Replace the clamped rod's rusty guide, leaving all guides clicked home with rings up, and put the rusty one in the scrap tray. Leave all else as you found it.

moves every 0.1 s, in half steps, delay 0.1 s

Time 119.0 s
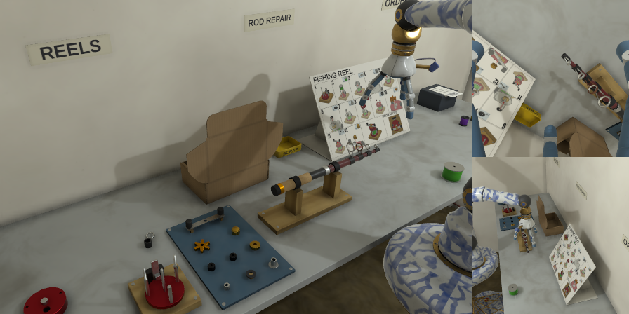C531 R613617518500600500432500426142t500418647i571541647m429541647e633548439

hold
R500504500497506503500t500506500i495497500m505497500
R500508500494518507500t500512500i490494500m510494500
R502512501489526509500t500511500i490494500m510494500
R502516501487532511500t500509499i491495499m509495499
R502518501482536512500t500506500i491495500m509495500
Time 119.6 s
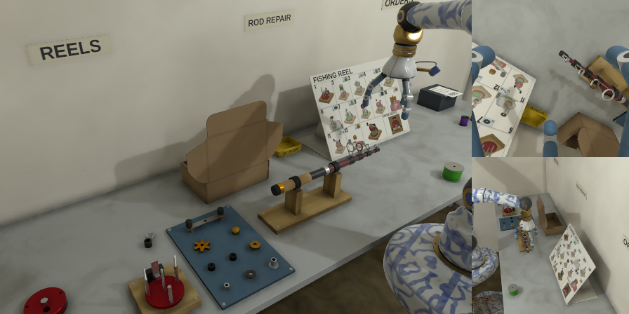C531 R613619518493600494421491440121t500431647i559534647m441534647e634549442

R502520501480540511500t500505500i490495500m510495500
R504520501480540511500t500506500i490494500m510494500
R504520501478540511500t500507500i490494500m510494500
R502520501476540510500t500508500i490494500m510494500
R502520501476540510500t500508500i490494500m510494500
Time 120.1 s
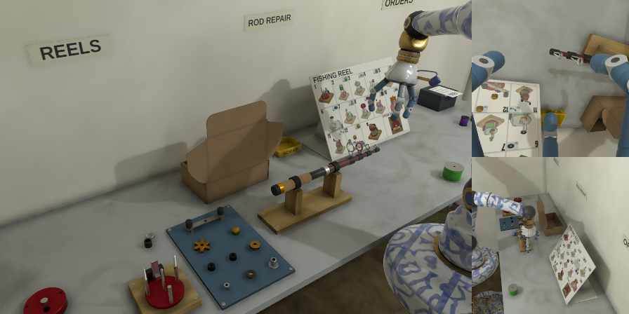C531 R613624517480596481407475473095t500440647i546527647m454527647e634551449

R502520499476540510500t500508500i490494500m510494500
R502520499475540510500t500508500i490494500m510494500
R504518501475540510500t500508500i489494500m511494500
R504518501475538508500t500510500i489494500m511494500
R502516499473538507500t500512500i489494500m511494500
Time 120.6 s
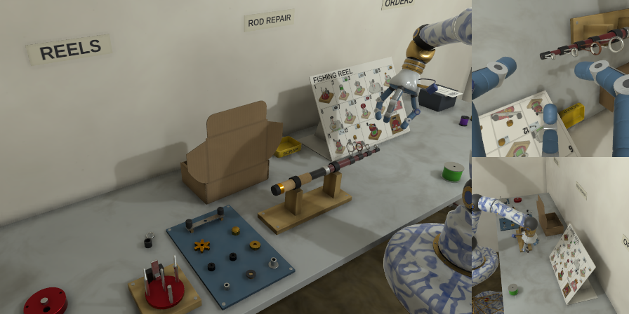C531 R613630517461587469408466520060t500454647i529517647m471517647e636554458

R502516499471538507500t500512500i489494500m511494500
R502512499469536506500t500512500i495497500m505497500
R502510499469534506500t500513500i495497500m505497500
R502508499467534506500t500513500
R502506501466532503500t500504498i492495497m508495497
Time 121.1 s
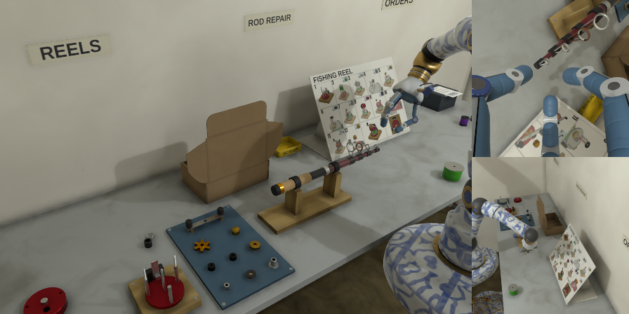C531 R613633516446576463422471555034t500472647i520512647m480512647e638557463

R502508501464530503500t500516493i477487487m523487487
R502512501462528502500t500502499i498499499m502499499
R502516501460528501500t500512496i490494494m510494494
R500518500458526501500t500494504i511507506m489507506
R501522498459524499500t500497503
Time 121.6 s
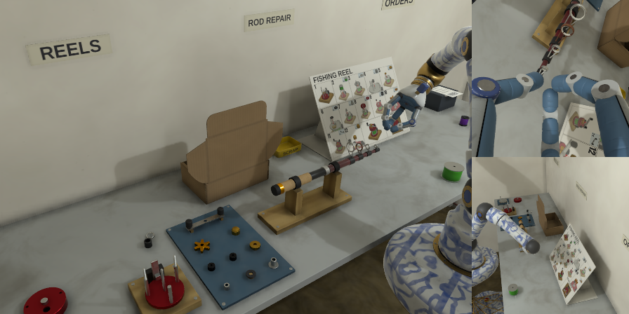C531 R613635516434560455441495581005t500485643i507504641m493504641e640563471

R502524499459522499500i510506505m490506505
R502526501458520501500
R502530501458520501500
R500534500460518501500
R499536498464514504500e524540534
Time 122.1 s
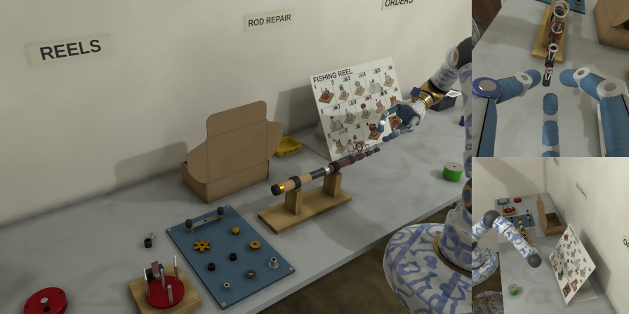C531 R613643516424539449459532585024t500480647i517510647m483510647e643573483

R497538497467512507500e538540529
R499536498473510509500e541538526
R497532497481506509500e533536522
R497528497487504511500e526532518
R497518497492502508500e518522511
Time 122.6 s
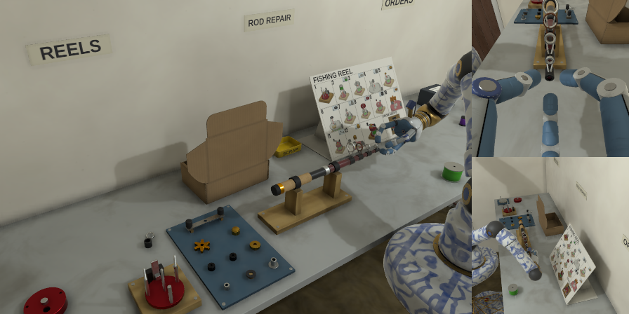C531 R613651515418522447462548579025t500480647i518510647m482510647e651582489

hold
hold
R498500499500500500500
R489502493496500505500e510506501
R479500486493500511500t500503500i498498500m502498500e518508501
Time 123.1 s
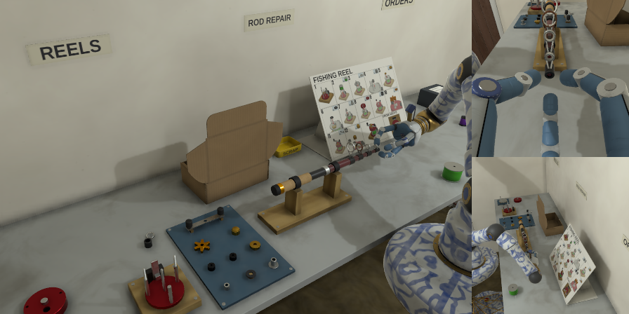C531 R611653514417516447460549577025t500480647i518510647m482510647e654585490

R474500482495500509500t500504499i495497498m505497498e511502499
R474500482496500505500t500514493i482489490m518489490
R484498489t500504499i495497498m505497498
R495498496t500510496i488493494m512493494
Rt500508497i490494495
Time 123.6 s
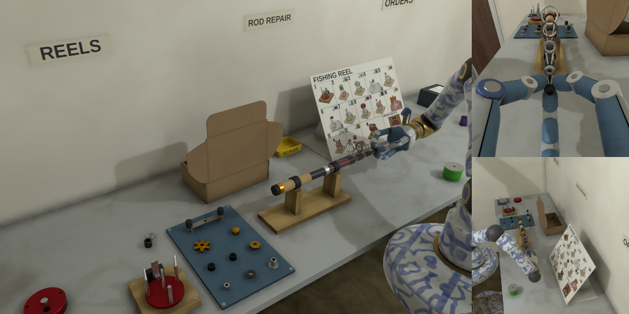C531 R607652511416511447458550576009t500487644i510506644m489506644e655585490

Rt500506497i492495495m509495495
Ri492495495
Rt500513492i483489488m518490487
R497498497t500519488i477486481m525486480
Rt500519488i477486481
R497498497
Rm523485481
Ri478486482
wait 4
R502498501
R505498504
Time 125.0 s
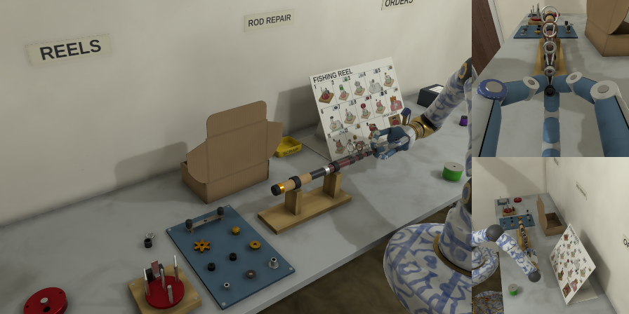C531 R606652511416511447458550576005t500489643i508506643m492507643e654585490

R509498505m522483481
R512498508
R514498508
R514498508
hold
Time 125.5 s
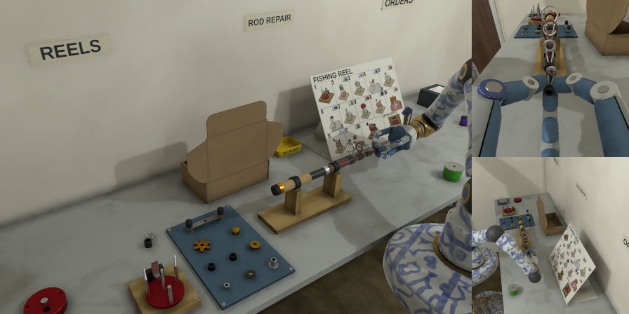C531 R608652512416511447458550576005t500488644i507506642m491505643e655586490

Ri480485483
hold
hold
R500500500501500502500t500516491i484487488m520488485
Rt500513493i487488491m517490488
Rt500512494i490489493m515491490
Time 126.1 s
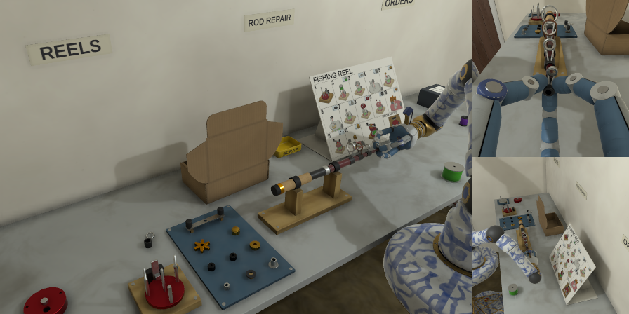C531 R609652513416510447458549576005t500488644i508506643m491504643e656586491

Rt500511494i491490493m514492491
Rt500510495i491491494m512492492
Ri492492494m511493492
Rt500510495m511493493
Ri493493495m510494494
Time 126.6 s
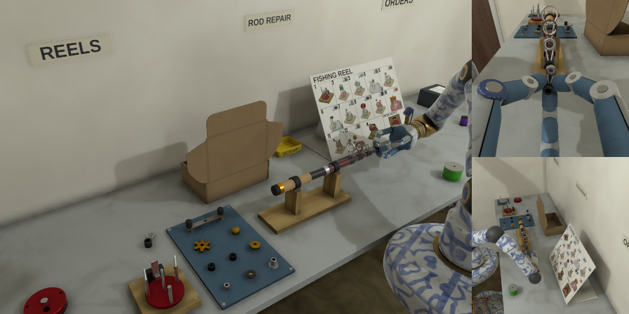C531 R609652513416510447458549576006t500487645i509505643m491505643e656586491

R502498499501498498500
R513496506506498487500
R525496509513500477500
R527496491522500467500
R523498469526500459500
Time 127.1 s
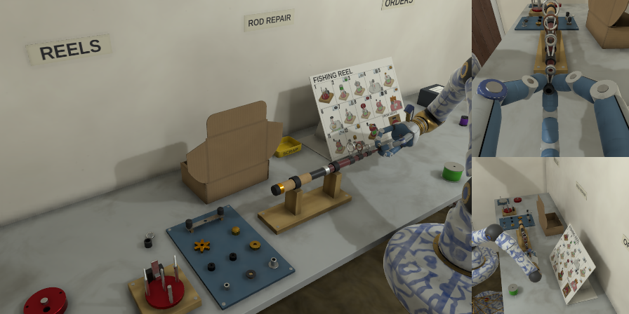C531 R611652514418520447462549578006t500487645i509505644m491505643e655583489

R520496456529500456500
R519496455529500456500
R517496455527500456500
R515498454527498454500
R516502457527498454500
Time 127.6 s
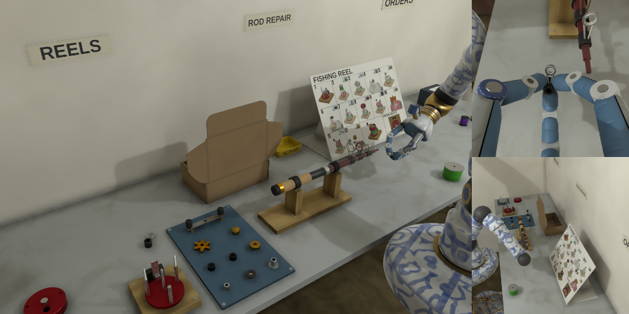C531 R617653504434562459480539590006t500487645i509505644m491505643e646561469

R515506461527498454500
R510512465527500454500
R506520471527500454500
R504530478527498456500
R502538484527498456500
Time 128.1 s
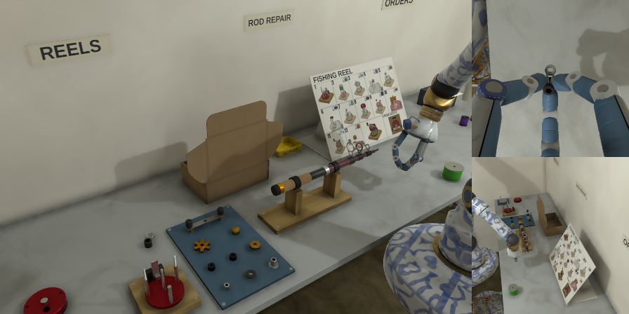C531 R622658494471594482493517598006t500487645i509505644m491505643e637548440

R501542490527500456500
R500544494526500459500
R497546495521500470500
R497544497514500479500
R498540499508500488500
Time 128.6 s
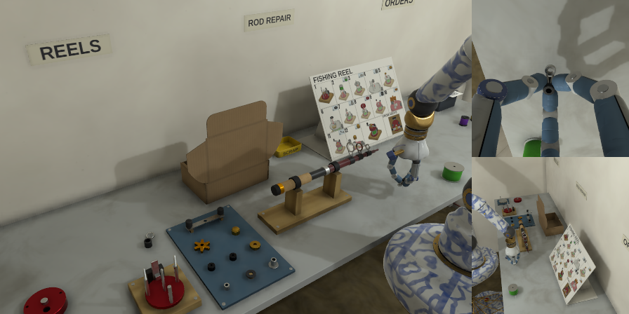C531 R623670492505600503495497600006t500487645i509505644m491505643e633548437

R500534500t500508496i494494496m507494496
R502520499t500503499i498498499m502498499
Rt500499500i501500500m500501500
R500500500
Rt500501499m501500499
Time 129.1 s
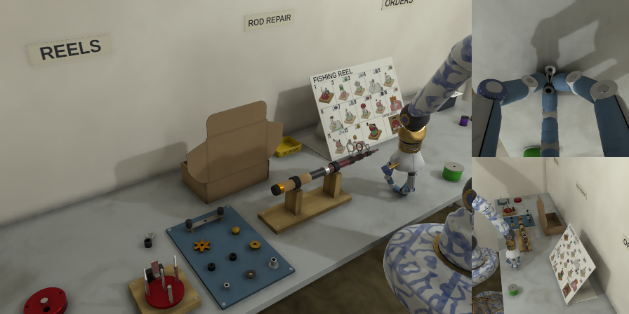C531 R623676492509599505495495600009t500486645i511506644m490506644e632549441

Ri499500499
hold
R500500500i498499500
R500488500499500502500t500496500i503501500m496501500
R500460500496500505500i504502500
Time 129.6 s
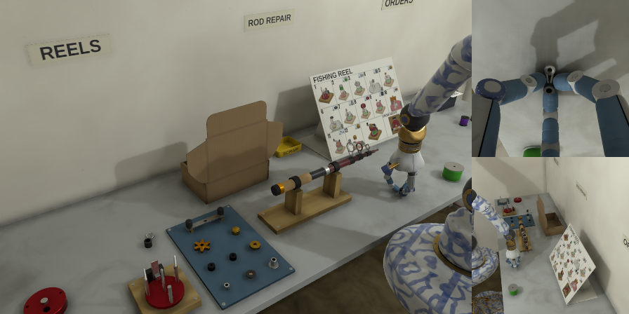C531 R623676492508600505495495600010t500486645i511506644m490506644e632548440

R502440501490502514500t500496500m496502500
R503438503480502528500t500497500i504502501m497502501
R502444509474500541500t500497501i504502502m496503502
R501452513473500546500i504503502m496503502
R498460516470500548500t500498501m497502502
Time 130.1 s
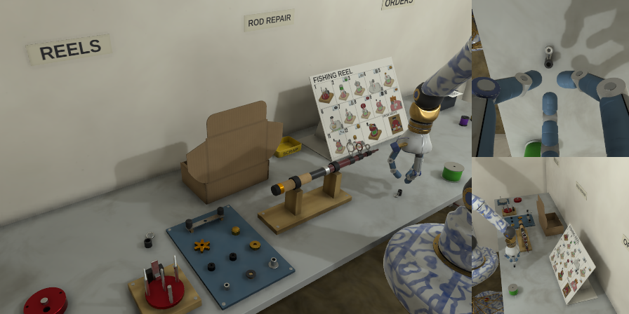C531 R623662492489599493495507600021t500480645i516508645m485508644e636547435

R496468522470500548500
R494478528470500548500i501501501m499501501
R493486533470500548500
R489492539471500546500
R487498540471500546500
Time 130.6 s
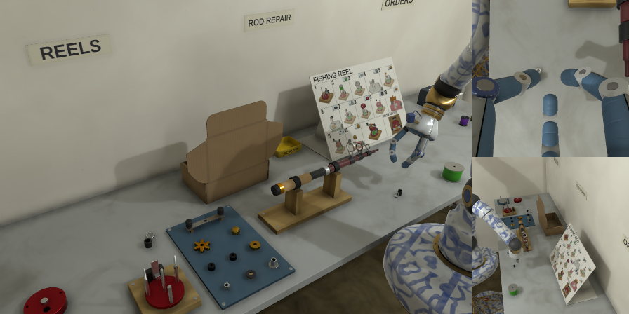C531 R620653499447577466486532594027t500478646i519511647m482511647e642556460

R486502542470500548500
R488504544470502548500e547578594
R484504541473502546500e546582583
R483504539473502544500
R482504536475500539500
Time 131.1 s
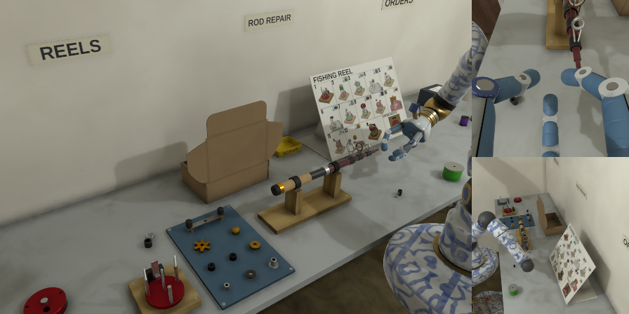C531 R616652508424542451471545584027t500478646i519511647m482511647e651571480

R482504526481500530500
R486504515488502520500
R492502506
hold
hold
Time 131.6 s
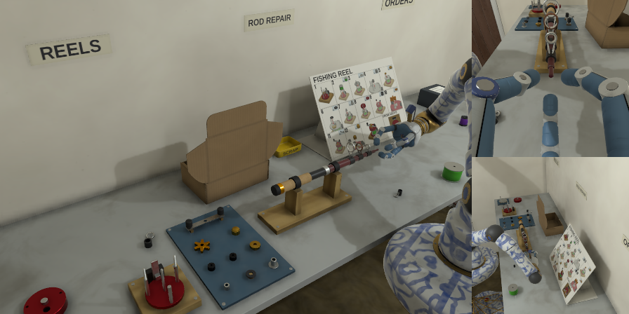C531 R612652514417516447460549577027t500478646i519511647m482511647e655585490

hold
R482500489496500505500
R465502478493500511500
R456502473493500509500
R456500471496500505500t500502500i498498500m502499500
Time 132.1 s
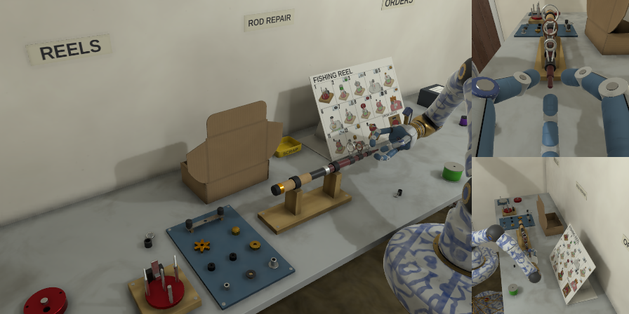C531 R606652511416510446458550576027t500478646i519511647m482511647e654585490

R459500474498500506500t500504500i496497500m504497500
R468500481i496497500
R482500489498500501500t500504500i495498500m504497500
Rt500504501i495498500m505498500
R500498500500500500500t500504501i495498500m505498500
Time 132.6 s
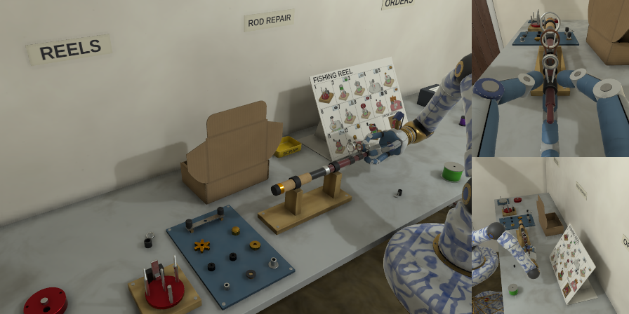C531 R599652506416507446456550575017t500483646i514508647m486508647e651584490

Rt500505500i495497500m505498500
Rt500502499i499499499m501499499
Rt500510494i487492491m514492491
R498500499t500519488i476486481m525486481
Rt500519489i476486483m525486482
hold
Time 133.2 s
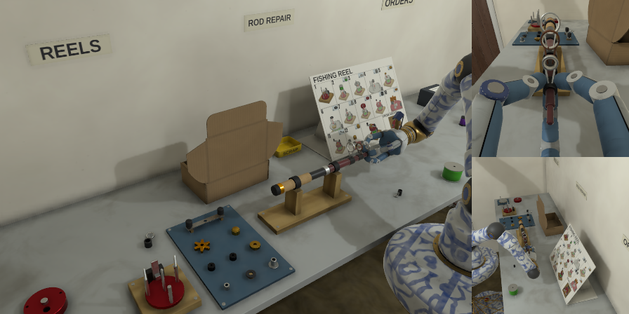C531 R598652506416507446456550575009t500487646i510507646m489506646e651584490

Ri478486484m523486484
hold
R502500501
R507500504
R512500508
R518500511t500521488i475485481m526485480
R522500512t500523486i472483478m529484477
R514500508t500522487i473484479m527485479
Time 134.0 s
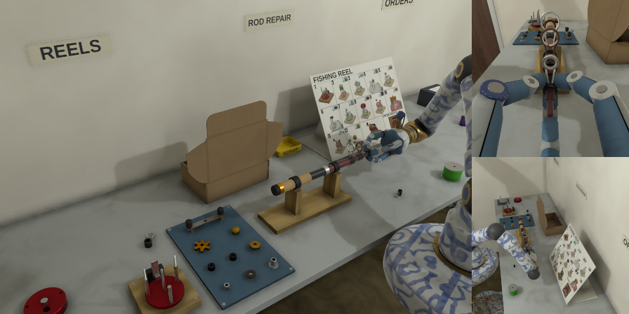C531 R601652508416507446456550575009t500487646i511507646m490506646e652584490

R505500504t500518490i477486484m523487484
hold
hold
R500498500
hold
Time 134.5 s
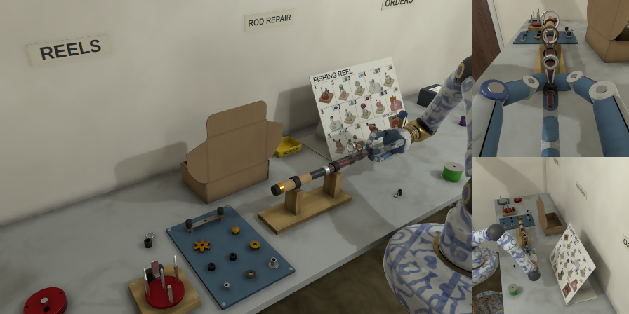C531 R602652508416507446456550575009t500487646i511507646m490506646e653585491

hold
R500500500
R511500507501500498500t500515492i481488487m520488486
R530500519504500495500t500514493i483489489m518489488
R544498527508500488500t500512494i484490491m516490490
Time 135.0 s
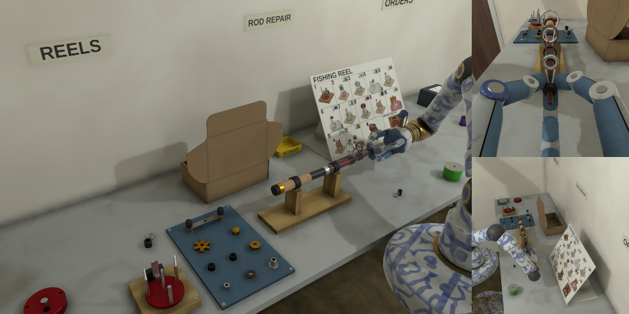C531 R605652510416509446457550575009t500487646i511506646m490506646e654585491

R546496527512500480500i485491491m515491491
R547496517518500472500t500511494i486491491m514492491
R548496501525500463500t500511495i486492492m513492492
R547496488526500457500m514492491
R546496484527500456500t500512493i485491490m515491490
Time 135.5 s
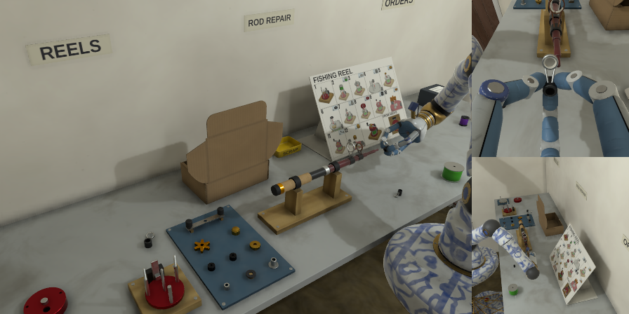C531 R617653514421537450469546583009t500487646i511506646m489506646e654578486

R546498484527498454500t500514493i483490489m517491489
R546498484527498454500m517490489
R542500483529498454500t500514493
R540504484529500456500
R533508486527500456500
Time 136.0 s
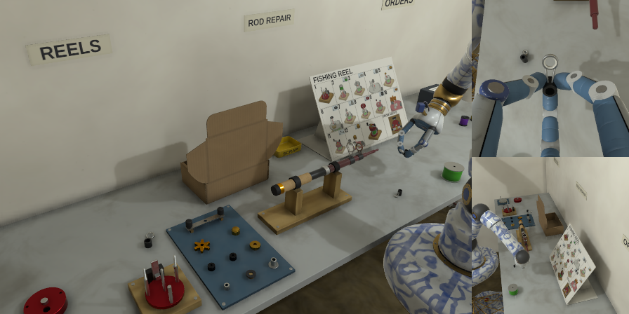C531 R631654509449580468487529595009t500487646i511506646m489506646e645558464

R527516487527500454500
R520526489527500454500
R513534491527500454500
R504540493527500454500t500512494i486491491m514492491
R500544494527498456500t500513493i485490490m516491490
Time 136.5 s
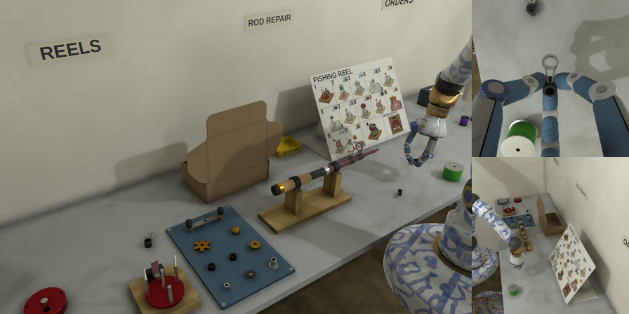C531 R637661507483598489495510599009t500487646i511506646m489506646e639552451

R497546495522498465500t500514493i484490490
R497546497516500473500
R499544498511500484500
R498540499504500493500t500510495i489493493m512493493
R500528500t500505498i494496497m506497497
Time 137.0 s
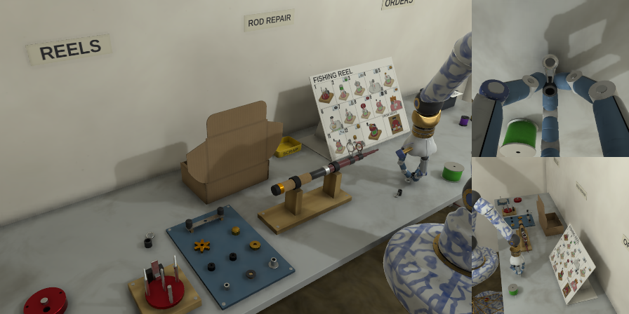C531 R637675507508600505495495600009t500487646i511506646m489506646e632551450

R500512500501500498500t500501500i499500500m501500500
Rt500499500i501500500m499500500
Rt500498500i501500500m499500500
Rt500497500i502501500m499500499
Rt500497500i503501500m498501499
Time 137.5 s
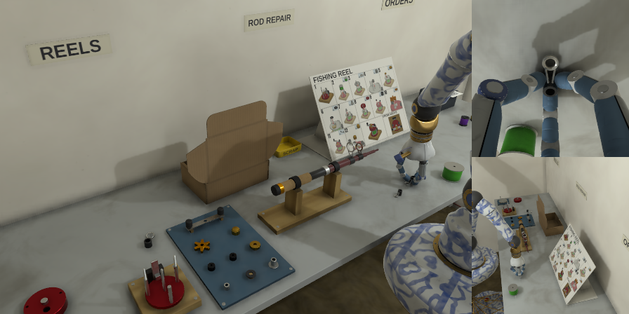C531 R637676507509599506495495600013t500485646i512507646m487507647e632552451

Rt500496500i504502500m498502499
Rt500496500m498501500
Rt500496500i504502500
Rt500496501
hold
Rt500498501i502501501m499501500
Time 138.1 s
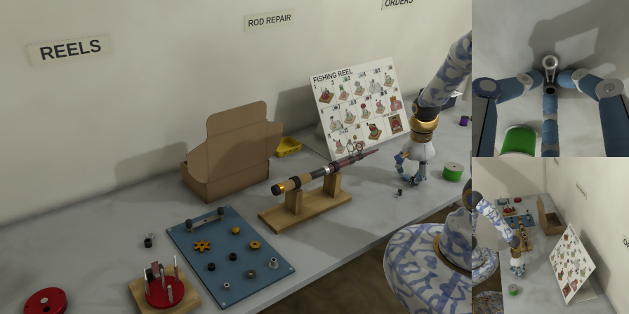C531 R637676507509599505495495600021t500481646i516510646m485508646e632552451

Rt500502499i496497498m505498497
Rt500508497i489493495m512494494
Rt500512494i483490491m516491491
R500484500499500502500t500509496i488494494m511494494
R500458500496500505500t500501499i498499499m501499499
R502440501489500516500t500494501i507504502m492504502
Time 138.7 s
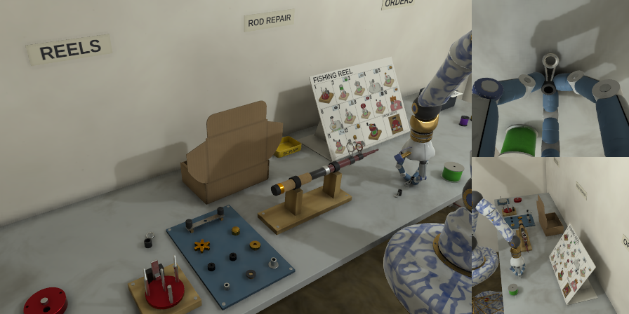C531 R637674507508600505495495600009t500485644i511506643m491506643e633551448

R503438505479500532500t500492502i510505503m488506503
R502446507474500543500t500492502i510506503m488507503
R498452508470500548500t500496501i506503501m493504502
R492460508470500548500i502501501m498501501
R485470510470500548500
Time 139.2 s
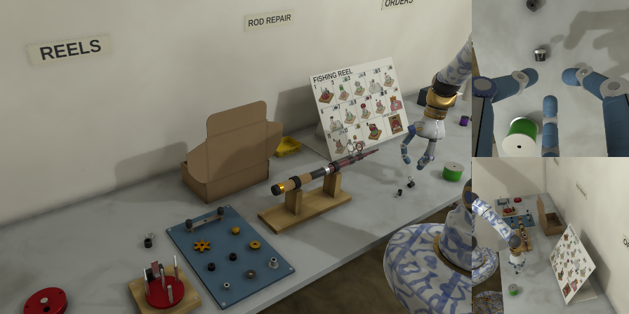C531 R637660507480597487494512599032t500476646i521512646m479512646e638551450

R476478510472500548500
R472486513473500546500
R465492513471500546500
R459498512470500548500
R456502511470500548500
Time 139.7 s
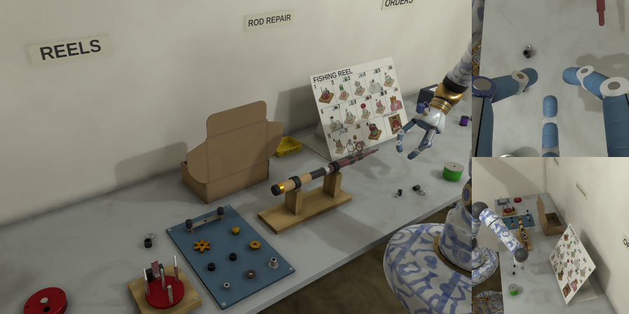C531 R628653510440570461483536592032t500476646i521512647m479512647e647564472

R455502513470502548500
R455504513471502546500
R457504513473500544500
R461504514477500539500
R471502515482502528500
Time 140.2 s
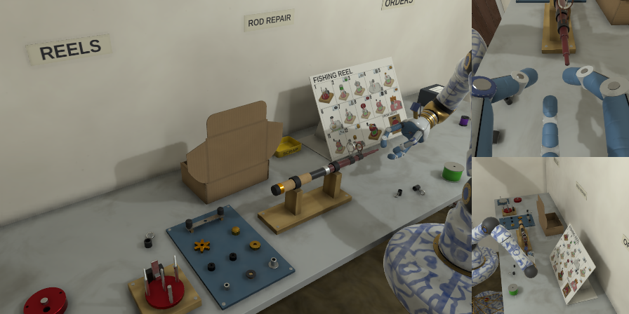C531 R615652513420528448465548580032t500476646i521512647m479512647e653581488

R483502510489502518500
R493500504
R498500501
hold
hold
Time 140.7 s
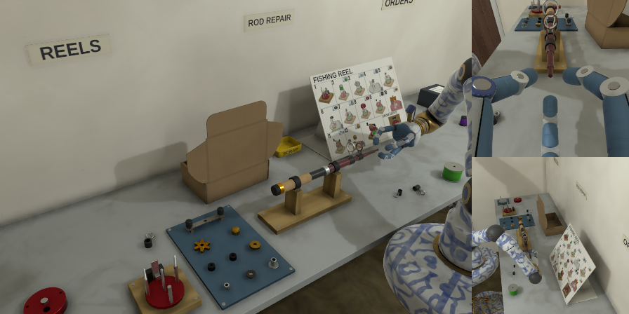C531 R612652514417516447460549577032t500476646i521512647m479512647e654585490

R484502489496500505500
R468504479493500509500
R457504474493500509500
R454502471496500507500
R454500471
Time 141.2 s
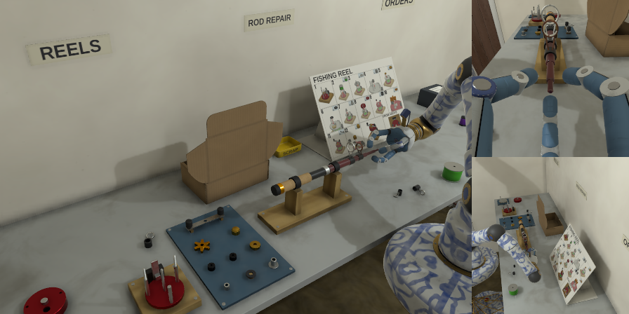C531 R603653509416508446457550575032t500476646i521512647m479512647e652585491

R456500473499500502500
R457498474499500502500
R459498474t500502500i497498499m502499500
R465500478t500504500i495497499m504498500
R474498482m504498500
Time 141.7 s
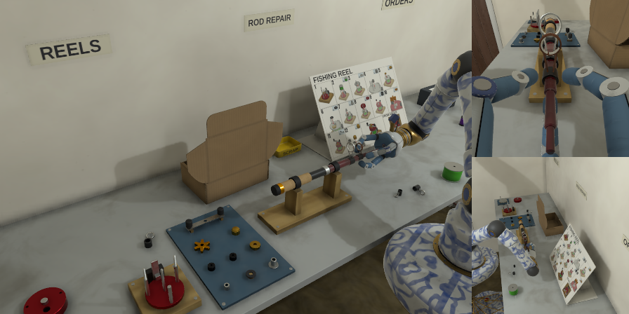C531 R593653502416507446456550575030t500477646i520511647m480511647e648582490

R486498490t500504500i496498500m504498500
Rt500504500i496498500m504498500
Rt500504500m504498500
Rt500504500i500501500m504497500
R500500500t500499500i501500500m504497500
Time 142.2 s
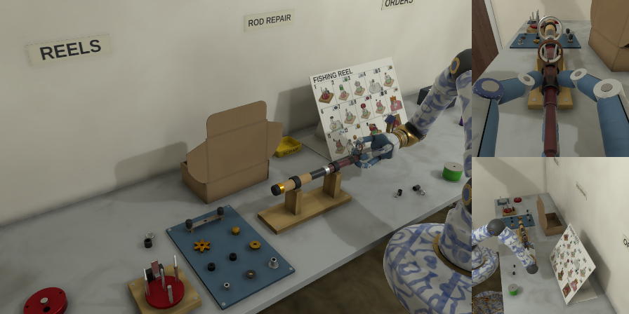C531 R590653501416507446456550575017t500483647i515509647m486508647e647581489

Rm505497500
Rt500505498i493496497m506497497
Rt500516493i481489489m518490488
Rt500517492i479489488m520489486
Rt500517491i478487486m521488484
Rt500518490i478486484m523487483
Ri478486485
R507498504m522488484
R512498508
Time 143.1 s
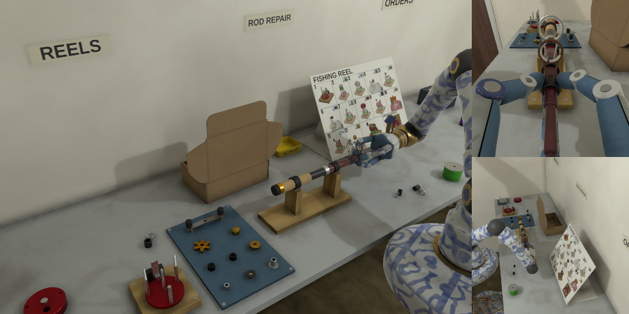C531 R590653501416507446456550575012t500485646i513508646m489506646e647581489

R518500511t500520489i475484482m525487481
R521500514t500523487i472482479m528485478
R516498511t500522488i474483480m526486480
R507498504t500518491i478485485m522489485
Rt500519489i477484483m523488483
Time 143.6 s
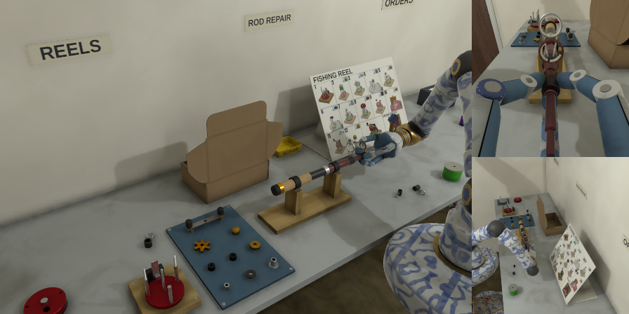C531 R593653503416507446456550575012t500485646i513509646m489505646e648582489

Rt500518490i478485484m522489484
Rm522490485
hold
R503500503t500516491i480486486m520491487
R519500514t500515492i482487488m518492489
R537500525t500513493i484488489m516493490
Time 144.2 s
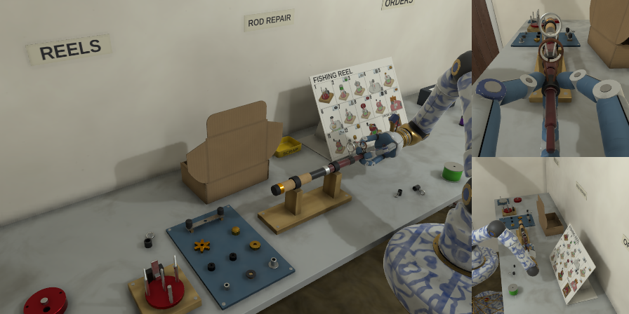C531 R594653503416507446456550575012t500485646i513508646m490506646e649582489

R548498530501500498500
R551498533502500494500t500512494i486489491m513494492
R551498533505500491500i485490491m512494493
R548496530508500488500t500511495m511494494
R537478525514500479500i486491492
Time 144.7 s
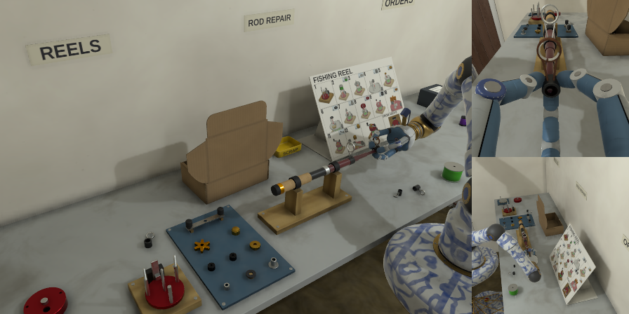C531 R608653512416513447459550576013t500485646i514508646m490507646e653585491

R519456520519502468500t500510495
R490434522523506463500
R460422526521510462500m511495494
R435430534518514464500
R421448538517518467500m510495494
